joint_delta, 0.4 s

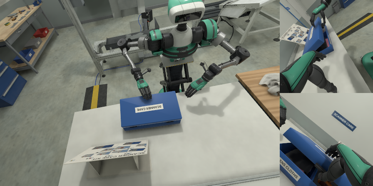R joints 108 126 -121 140 -132 11 -159, 397 -340 1001, 57 13 -81, 79 19 58, 69, tips 15 4 124, 21 88 126, 4 88 125, -13 89 122, -28 90 109. L joints 65 40 -63 114 80 -69 -14, 408 1 967, 0 0 -100, -17 98 0, 96, tips 15 12 123, 21 -106 124, 4 -106 125, -13 -106 122, -28 -103 103. Torso joints 279. Base. Camera 974 -364 1781, -62 -4 -78, 12 98 -14

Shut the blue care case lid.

R536534385470399403507496t500504500i500500500m500500500r500500500l500501500 L497501499499500502497500t500500501i500500500m500501501r500500500l500499499 T502 B500500500
